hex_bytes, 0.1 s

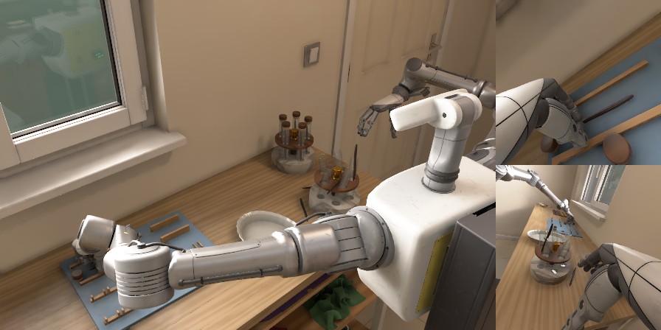R 458 774 1408, -12 93 -35, -97 -18 -16, 104, tips 9 -10 133, 25 112 135, 6 113 135, -11 113 131. L -442 945 943, 1 100 0, 68 0 -73, 0, tips 18 -41 122, 19 -60 124, 7 -47 78, -11 -44 69. Base. Camera 1799, 0 54 84, 100 1 0

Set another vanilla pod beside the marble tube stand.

8008008008008008000008008008008008008008008008008008008008008007EA800800800FFF8008008008008008008008008008008007F1800800800
